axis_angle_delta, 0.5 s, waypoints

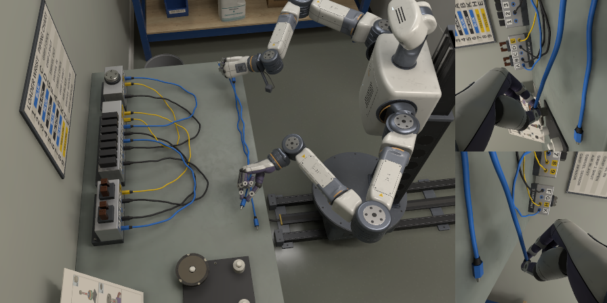R 658 -149 79, 51 -67 -54, 82 56 9, 0, tips 14 35 125, 16 54 126, 6 44 67, -10 42 59, -22 40 54. L 553 417 79, 25 80 -54, -97 24 -9, 0, tips 14 -36 125, 16 -56 126, 7 -44 67, -10 -41 59, -21 -41 54. Base. Camera 547 1100 1322, 5 -57 -82, -100 -6 -2

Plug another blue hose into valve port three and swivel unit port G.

right position: 0.0 0.0 0.0; rotation: -0.20 0.14 -0.97 0.8; thumb: 0.2 1.0 -0.2; index: 0.2 -1.0 -0.3; middle: 0.0 0.0 0.0; ring: 0.0 0.0 0.0; little: 0.0 0.0 0.0
left position: 0.0 0.0 0.0; rotation: -0.50 0.03 0.86 0.5; thumb: 0.1 -0.8 -0.2; index: 0.1 0.7 -0.2; middle: 0.0 0.0 0.0; ring: 0.0 0.0 0.0; little: 0.0 0.0 -0.2
base: 6.2 1.1 0.0
